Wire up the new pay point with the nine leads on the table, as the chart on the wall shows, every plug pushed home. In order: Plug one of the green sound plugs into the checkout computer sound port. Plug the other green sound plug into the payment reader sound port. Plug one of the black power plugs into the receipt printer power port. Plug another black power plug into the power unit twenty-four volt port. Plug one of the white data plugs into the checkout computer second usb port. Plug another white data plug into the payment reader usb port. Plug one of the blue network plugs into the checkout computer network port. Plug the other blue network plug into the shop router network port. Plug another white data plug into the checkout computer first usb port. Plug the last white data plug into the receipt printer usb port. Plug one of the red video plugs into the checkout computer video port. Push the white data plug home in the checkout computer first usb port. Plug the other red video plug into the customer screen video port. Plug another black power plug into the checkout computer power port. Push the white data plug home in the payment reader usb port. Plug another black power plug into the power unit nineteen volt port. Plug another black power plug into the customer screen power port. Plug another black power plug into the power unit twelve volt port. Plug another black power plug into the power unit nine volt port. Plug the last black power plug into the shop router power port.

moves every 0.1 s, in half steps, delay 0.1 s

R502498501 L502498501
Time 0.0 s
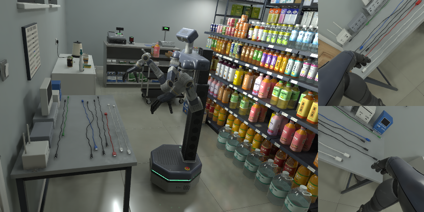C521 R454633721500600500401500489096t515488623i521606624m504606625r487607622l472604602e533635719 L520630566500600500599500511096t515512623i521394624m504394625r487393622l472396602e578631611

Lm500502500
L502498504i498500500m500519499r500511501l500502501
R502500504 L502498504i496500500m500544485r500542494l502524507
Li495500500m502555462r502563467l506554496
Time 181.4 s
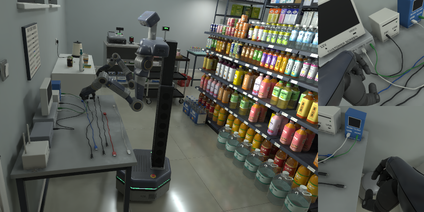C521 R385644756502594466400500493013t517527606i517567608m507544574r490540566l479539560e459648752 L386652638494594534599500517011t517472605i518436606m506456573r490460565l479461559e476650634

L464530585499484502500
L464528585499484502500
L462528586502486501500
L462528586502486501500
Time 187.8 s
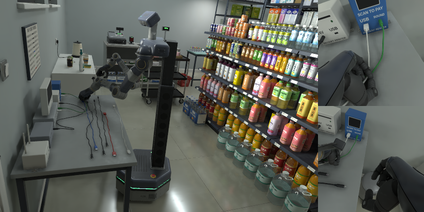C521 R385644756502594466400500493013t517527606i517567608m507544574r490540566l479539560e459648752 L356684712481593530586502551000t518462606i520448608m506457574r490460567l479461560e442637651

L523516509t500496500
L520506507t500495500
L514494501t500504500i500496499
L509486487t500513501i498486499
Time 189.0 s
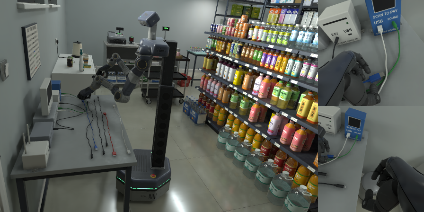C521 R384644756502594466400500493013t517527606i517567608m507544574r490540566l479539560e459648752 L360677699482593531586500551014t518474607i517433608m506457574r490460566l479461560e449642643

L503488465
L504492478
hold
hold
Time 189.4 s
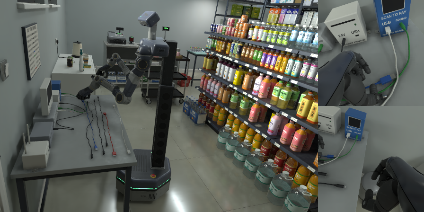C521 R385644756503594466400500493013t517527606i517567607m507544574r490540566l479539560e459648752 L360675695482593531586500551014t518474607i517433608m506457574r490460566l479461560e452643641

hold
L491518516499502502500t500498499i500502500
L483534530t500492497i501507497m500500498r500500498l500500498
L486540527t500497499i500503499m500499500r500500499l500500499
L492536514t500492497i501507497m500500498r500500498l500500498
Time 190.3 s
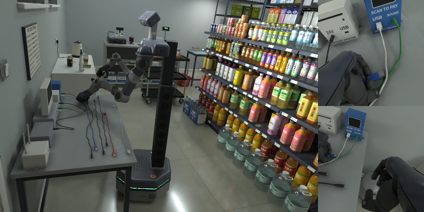C521 R385644756502594466400500493013t517527606i517567607m507544574r490540566l479539560e459648751 L357683700481593531587502550003t519465600i518437608m506457574r490460566l479461559e448641644

Lt498501507
Lt498501507
Lt499500507
L500526493
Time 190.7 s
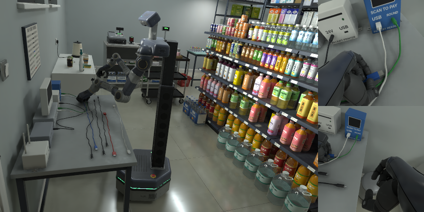C521 R385644756502594466400500493013t517527606i517567607m507544574r490540566l479539560e459648752 L357683701481593531587502549002t519463600i518436608m506457575r490460566l479461560e448642644

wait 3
Lt498506506
Lt499499503i501508496m500500498r500500498l500500499
Lt500492500i503515492m500500497r500500497l500500497
Lt501487498i504518489m500500497
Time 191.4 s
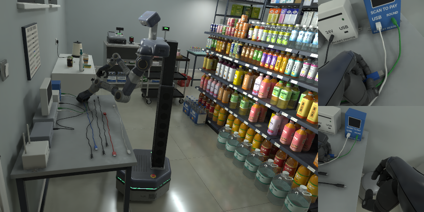C521 R385644756502594466400500493013t517527606i517567607m507544574r490540566l479539560e459648752 L357684701481593531587502549001t519463599i518437607m506456573r490460565l479460558e448642644

L502522494i504517490m500500497r500500497l501500497
L504516495t500490500i504517490m500500497r500500497
L507502497t499494503i502512494m500500497l501500498
L507486497t499494502i502513493m500500497r500500497l500500498
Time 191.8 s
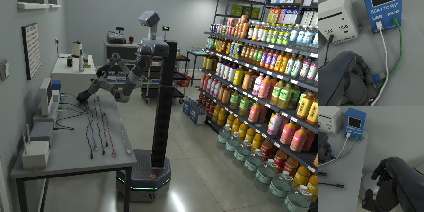C521 R384644756503594466400500493013t517527606i517567607m507544574r490540566l479539560e459648752 L356684700482593531587501550000t520453597i519444606m506456569r490460561l479460555e448642644

L506468499t500494501i503514491m500500497l500500498
L504446498t498510509i499502501m500500506r500499505l500501505
L504442498t498507509i499504501
L501464498i500505500l500500505
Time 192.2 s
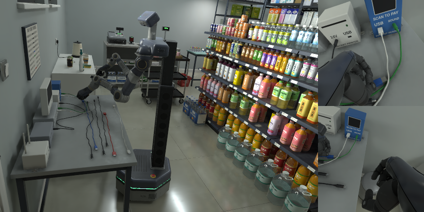C521 R385644756502594466400500493013t517527606i517567607m507544574r490540566l479539560e459648752 L357675700482593531587501550000t519457603i519445609m506457572r490460564l479461558e447641644

L501488498t499500503
Lt500496498i501507496m500500499l500500499
Lt502488492i503514490m500500497r500500497l500500497
L504502495t502487491i503514489m500500498r500500498l500500498
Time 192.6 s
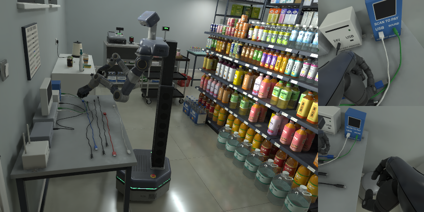C521 R384644756503594466400500493013t517527606i517567607m507544574r490540566l479539560e459648752 L357673700482593531587500550000t518458605i519448608m506457572r490459565l479461558e447641644

L510510483500502500500t501494496i502507494
L517518470t500505500i500494499m500500502r500500502l500500502
L520522465500504500500t499512502i498488500m500500503
L519522467t499512501i496488501
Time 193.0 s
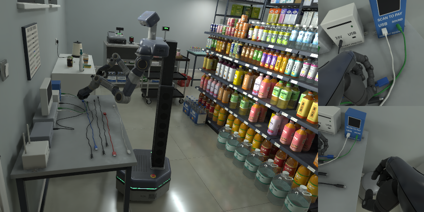C521 R385644756502594466400500493013t517527606i517567607m507544574r490540566l479539560e459648752 L360677695483594531588500548000t518462605i520443607m506457573r490460565l478461559e452644641

L515526476t499508501
L509530484500502500500t500503500r500500501
L505530494i499500500
L502526497
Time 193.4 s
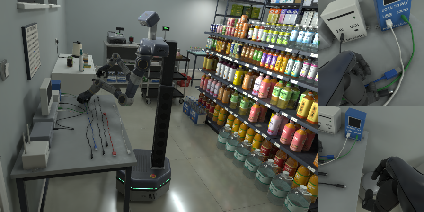C521 R385644756502594466400500493013t517527606i517567608m507544574r490540566l479539560e459648752 L362683691483593531588500547008t517470606i518436608m506457574r490460566l478461559e457645640

L503522500t500499500i500501500
L503522500i500502500
L504520501t500496501i500505500
L504520501t500496501
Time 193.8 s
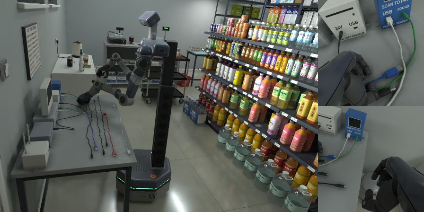C521 R385644756502594466400500493013t517527606i517567607m507544574r490540566l479539560e459648751 L362684691483593532589500546005t518468605i518438608m506457574r490460566l478461559e457645640

L503520502498498499500i501505500
Lt500497501i501505500
Li501505500
Lt499498501i500505500
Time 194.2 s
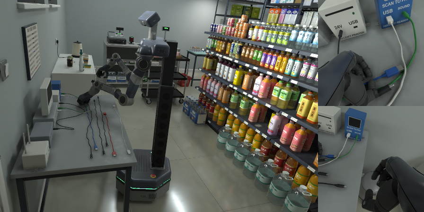C521 R385644756502594466400500493013t517527606i517567608m507544574r490540566l479539560e459648752 L361684691484593533588499547000t518465606i519444608m506457574r490460566l478461559e457645640

Lt499497500i500505499
Lt499496500i500505499
Li501505499
Lt500496501
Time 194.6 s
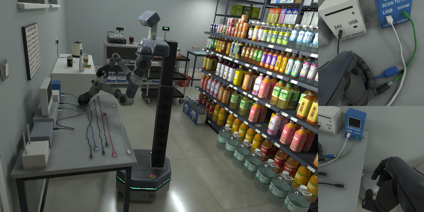C521 R385644756502594466400500493013t517527606i517567607m507544574r490540566l479539560e459648752 L361684691484593533588499547000t518462606i519449608m506457574r490460566l478461559e457645640

Lt500499500i500501499
Lt500496498i500504497m500500499r500500499
Lt500493496i501507495m500500497r500500497l501500497
Lt501492496i502509495
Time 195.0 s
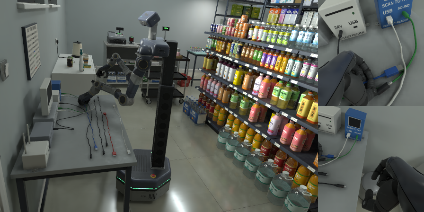C521 R385644756502594466400500493013t517527606i517567607m507544574r490540566l479539560e459648752 L361684691483593532588500547000t518462606i519449608m507457573r490459565l479461559e457645640

L506512502i502508495m500500497r500500497
L504508501m500500497r500500497l501499498
L499506494t501492496m500500497l501499498
L489506485m500500497r499500497l500500498
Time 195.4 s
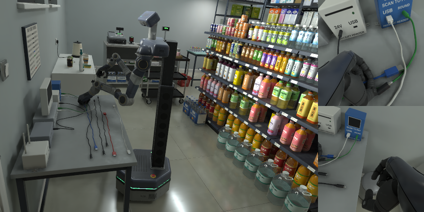C521 R384644756502594466400500493013t517527606i517567607m507544574r490540566l479539560e459648752 L361685691484593532588499547000t518462606i519449608m507456569r491460561l479460555e457646640

L483506476m500500497r499500497l500500498
L483504473m500500497l500500498
L481504472m500500497r500499497l500499498
L481504472
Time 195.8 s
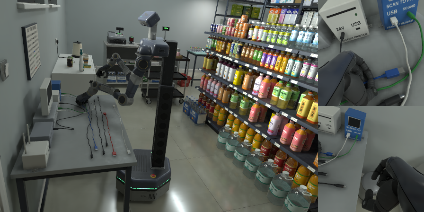C521 R385644756502594466400500493013t517527606i517567607m507544574r490540566l479539560e459648752 L357685686483593532588500547000t518462606i519449608m507456566r490460558l479460553e455645639

L488504479t500494497i501505496r500499500
L495504489t500500499i500497499m500499503r500502503l501502502
Lt500506501i499490500m500500505r500501506l501501506
Lt500508502i499488500m500502506l500501505
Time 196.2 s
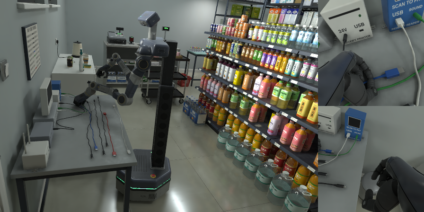C521 R385644756502594466400500493013t517527606i517567607m507544574r490540566l479539560e459648752 L355685683483593531588500547000t518463605i519446606m507456567r490460561l479461555e455645638

Lt499509503i498488501m500502505r500500503
Lt499507502i499492501m499500505r500500502l500500502
Lt499506501i499495501r500500502
Lr500499502l500500502
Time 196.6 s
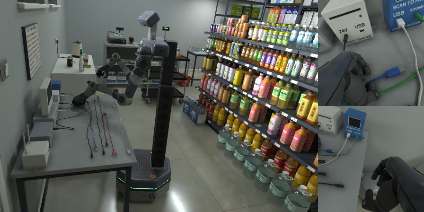C521 R385644756502594466400500493013t517527606i517567607m507544574r490540566l479539560e459648752 L355685683483593532588500547008t518469606i518434607m506457574r490460564l479461558e455645638

L504496501t499499499i500502499m500499500l500500501
L504482501t500495498i501505498m500500498r500500498l500500499
L502470504500504500500t500495499r500500498
L499466509502510501500t500501500i500501500m500500499r500500499l500500499
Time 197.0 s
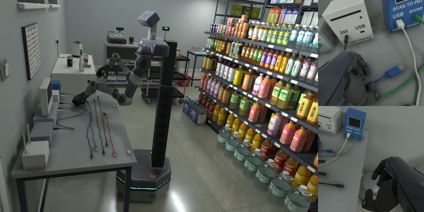C521 R384644756503594466400500493013t517527606i517567607m507544574r490540566l479539560e459648752 L355681684484594532589500546004t518467605i518438606m506457572r490460564l478461558e454644638

L497468515502516501500t499506502i499496502m500500502r500500502l500500501
L496470519500520500500t499507502i499495502
L498478516500516500500
Lt500502500
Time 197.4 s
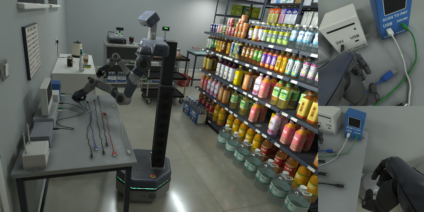C521 R384644756502594466400500493013t517527606i517567607m507544574r490540566l479539560e459648752 L354676687488593534594500535013t517473607i517433608m506457574r490460566l478461559e452643638

hold
hold
L496510512500488500500
L489522526500474500500
